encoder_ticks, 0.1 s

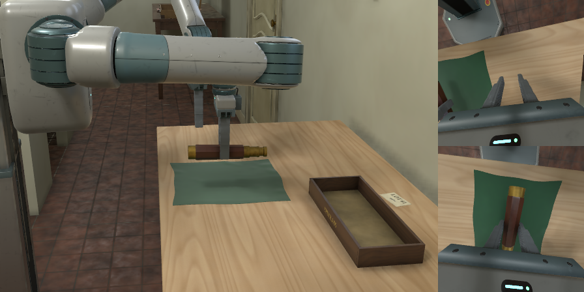R joints 89 17 -99 115 -95 82 -71, 475 1 89, -1 0 -100, 18 98 0, 39. L joints -56 143 34 131 91 -48 69, 460 247 103, 0 -1 -100, 18 98 -1, 39. Torso joints 698. Base. Camera 117 -1322 605, 24 91 -34, 97 -25 0
3056,2246,923,3361,965,2982,1236,39,1413,3671,2434,3534,3084,1501,2834,39,698,0,0,2048

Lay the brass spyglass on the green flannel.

3057,2249,924,3364,965,2981,1236,0,1413,3675,2436,3535,3084,1500,2839,39,698,2,15,2051
